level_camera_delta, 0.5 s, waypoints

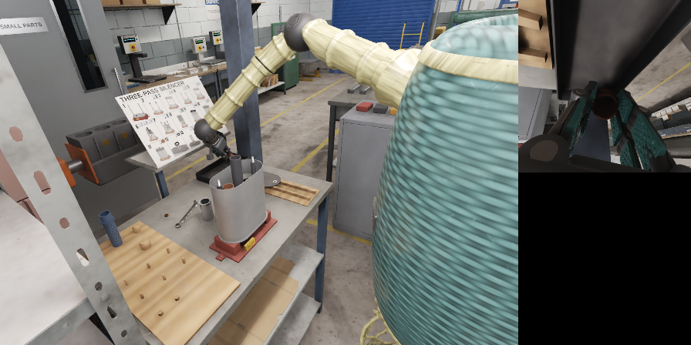R -207 537 1155, 12 75 65, -85 -26 46, 30. Base. Camera 627, -4 49 87, 100 7 0

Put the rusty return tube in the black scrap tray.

R478546483497499501495 B500500500
